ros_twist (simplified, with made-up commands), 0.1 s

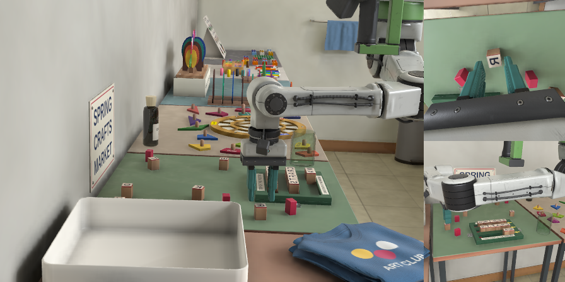R 685 391 55, 0 0 -100, 99 11 0, 35. Base. Camera 769 1767 508, 2 -97 -24, -100 -3 3

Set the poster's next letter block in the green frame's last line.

twist: {linear: {x: -0.002, y: -0.006, z: -0.073}, angular: {x: 0.00, y: 0.00, z: 0.00}}
gripper: {position: 0.035}
cmd_vel: {linear: {x: 0.000, y: 0.000}, angular: {z: 0.00}}
